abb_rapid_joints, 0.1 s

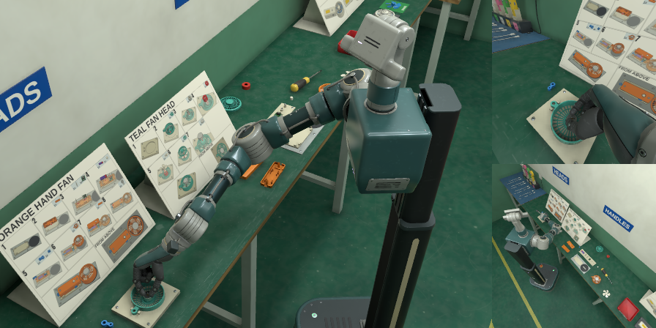R joints 61 0 -83 59 25 -49 98, 658 206 33, 9 48 -87, 98 -20 0, 1, tips 16 35 123, 16 58 124, 7 43 72, -9 40 63, -21 39 57. Torso joints 716. Base. Camera 419 1184 1337, -2 -75 -66, -100 3 0
MoveAbsJ [61.3,-0.3,-83.0,59.4,25.3,-48.6,98.0], vmax, fine, tool0;
g_MoveTo 0.6;
Set_thumb [16.1,34.8,123.1];
Set_index [16.0,57.6,123.9];
Set_middle [6.6,43.3,71.6];
Set_ring [-9.5,40.4,63.4];
Set_little [-21.0,39.0,57.3];
Set_torso [715.6];
Set_base [0.0,0.0,0.0];

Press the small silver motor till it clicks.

MoveAbsJ [61.4,-0.1,-82.9,59.9,25.4,-49.0,97.9], vmax, fine, tool0;
g_MoveTo 0.0;
Set_thumb [15.9,40.2,121.1];
Set_index [17.0,52.0,122.0];
Set_middle [6.6,43.3,69.5];
Set_ring [-10.0,40.4,60.5];
Set_little [-20.3,40.0,54.8];
Set_base [-0.1,-0.1,0.0];
